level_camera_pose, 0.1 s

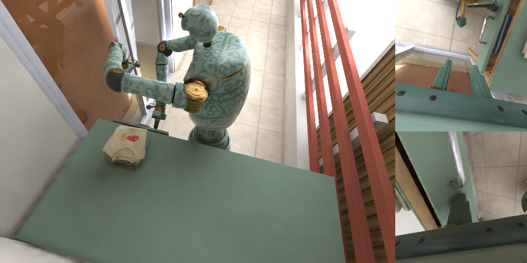R -212 1085 763, -20 61 -76, 16 79 59, 0. L -350 851 913, 9 99 -8, -26 -6 -96, 36. Base. Camera 1811, 4 82 57, 100 -5 0
R447771441480561424516579559000 L412713478509599492474494404036 B500500500

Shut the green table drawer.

R446771437480561423516579559000
